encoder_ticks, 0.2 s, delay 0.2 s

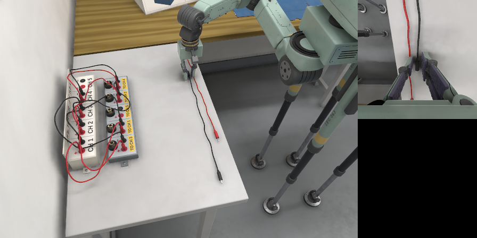R joints 84 103 -75 121 -71 95 -56, 592 -141 21, 0 0 -100, 100 9 0, 20. Torso joints 570. Base. Camera 728 667 772, -7 -61 -79, -99 12 0
3005,3220,1190,3425,1239,3134,1415,20,570,0,0,2048

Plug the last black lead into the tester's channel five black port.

3005,3218,1188,3426,1236,3132,1415,8,570,0,0,2048
